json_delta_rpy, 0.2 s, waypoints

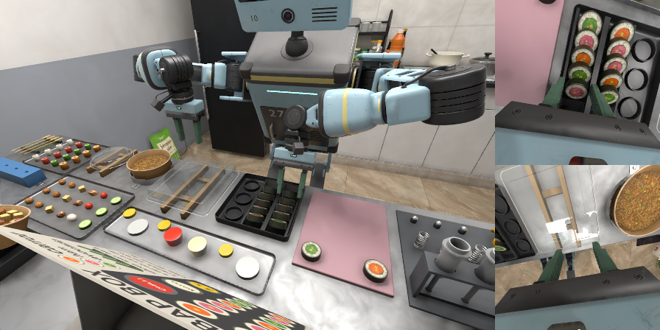R 412 -261 953, 1 0 -100, 0 -100 0, 56. L 427 72 840, 42 1 -91, 1 -100 -1, 48. Base. Camera 948 187 1273, -76 -36 -54, -40 92 -5

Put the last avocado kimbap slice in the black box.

{"right": {"position": {"x": 0.0, "y": -0.1, "z": -0.1}, "rotation": {"roll": 0.1, "pitch": 0.1, "yaw": 0.3}}, "left": {"position": {"x": 6.2, "y": 3.0, "z": 28.0}, "rotation": {"roll": -0.3, "pitch": 0.3, "yaw": 0.0}}, "base": {"forward": -0.2, "left": 0.4, "turn_left": 0.0}}
